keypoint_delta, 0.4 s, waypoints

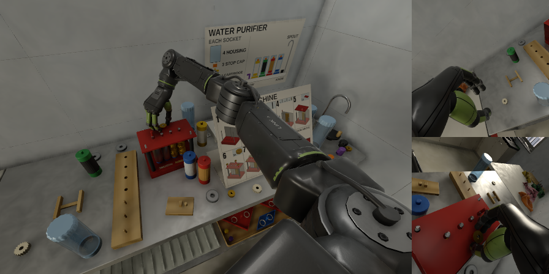R -159 418 507, -1 100 -1, -62 -1 -78, 27, tips 16 26 124, 24 68 125, 6 68 125, -10 41 65, -21 40 59. L -443 225 87, 0 100 1, 45 1 -89, 35, tips 15 -22 124, 24 -72 126, 6 -72 125, -10 -40 66, -21 -39 60. Base. Head -37 43. Camera 1406, 0 69 73, 100 0 0

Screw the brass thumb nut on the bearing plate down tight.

R498503500501500499504501508t498497500i500495500m500494500r500500501l500500501 L499500501501500499501501499t500500500i500500500m500500500r500500499l500500500 B500500500 E501500
